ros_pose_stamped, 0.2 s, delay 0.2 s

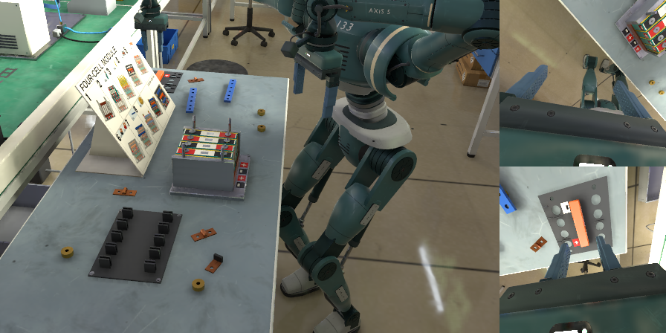R 429 -638 132, 0 2 -100, 86 -52 -1, 44. L 328 256 330, 0 0 -100, 0 -100 0, 110. Base. Camera 896 1074 824, -38 -73 -57, -90 43 4
right_pose: {position: {x: 0.4288, y: -0.6379, z: 0.1322}, orientation: {x: -0.871, y: -0.491, z: -0.005, w: 0.007}}
right_gripper: {position: 0.0441}
left_pose: {position: {x: 0.3284, y: 0.2564, z: 0.3302}, orientation: {x: 1.000, y: 0.001, z: 0.001, w: 0.000}}
left_gripper: {position: 0.1100}
base: {forward: 0.0000, left: 0.0000, turn_left: 0.000}

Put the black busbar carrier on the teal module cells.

right_pose: {position: {x: 0.4308, y: -0.6381, z: 0.0619}, orientation: {x: -0.871, y: -0.491, z: -0.005, w: 0.003}}
left_pose: {position: {x: 0.3284, y: 0.2566, z: 0.3299}, orientation: {x: 1.000, y: 0.001, z: 0.000, w: 0.000}}
base: {forward: 0.0000, left: 0.0001, turn_left: 0.000}
